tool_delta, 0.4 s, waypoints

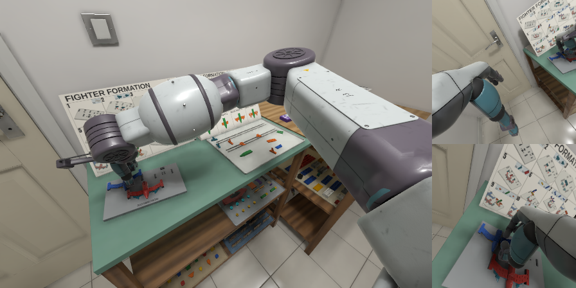R -289 422 382, 1 100 -4, -38 4 92, 2, tips 24 43 133, 27 74 135, 9 56 78. L -489 205 24, 0 100 0, 55 0 -83, 119, tips 22 14 152, 30 -130 154, 6 -130 154. Base. Head -34 36. Camera 449, 0 58 81, 100 0 0

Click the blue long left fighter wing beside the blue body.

R499499507501516502499t500505498i501497498m500499500 L500500500 B500500500 E501500
